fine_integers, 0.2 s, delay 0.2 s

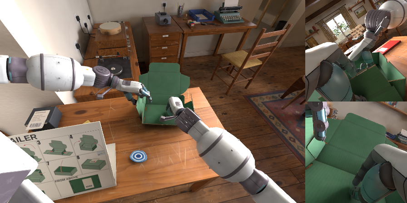R 655 189 806, 17 32 -93, 89 35 29, 0, tips 22 46 152, 24 72 155, 8 54 93. L 587 310 889, 20 -41 -89, -39 80 -46, 31, tips 22 -21 154, 22 -91 155, 8 -54 93. Base. Head 29 48. Camera 184 37 1439, 58 32 -75, 48 -88 0
65465,18936,80571,-16698,-25587,-5758,0,2152,4646,15240,2401,7209,15539,844,5414,9281,58701,31028,88918,-6737,28768,-7027,3124,2165,-2113,15370,2198,-9111,15500,804,-5443,9290,0,0,0,4984,8465

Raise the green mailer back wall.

65219,18818,78950,-16744,-25520,-5597,2553,1768,1745,15635,2400,7153,15454,846,5421,9340,55539,37808,89620,-6830,28668,-7140,2322,2147,-2839,15282,2181,-9115,15496,784,-5384,9277,16,15,3,4956,8443
